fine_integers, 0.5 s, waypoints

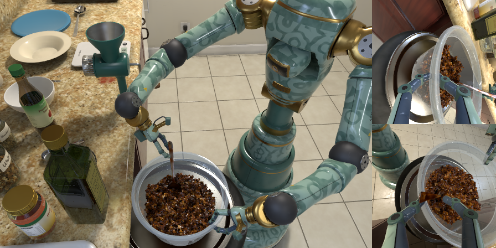R 460 -131 946, -18 58 -79, 72 63 30, 24, tips 0 -18 97, 0 17 97. L 529 81 907, 45 -63 -63, -10 -74 66, 2, tips 0 5 96, 0 -7 96. Camera 793 210 1573, -52 -43 -73, -65 76 1
46000,-13119,94587,-9746,-24553,-6935,2430,0,-1797,9653,0,1724,9687,52860,8065,90707,23287,918,6028,192,0,549,9575,0,-733,9630

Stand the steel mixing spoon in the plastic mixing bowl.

46147,-14877,99088,-9748,-24553,-6937,2453,0,-1870,9584,0,1776,9624,52844,8065,90769,23253,909,6025,0,0,-484,8990,0,1157,8535
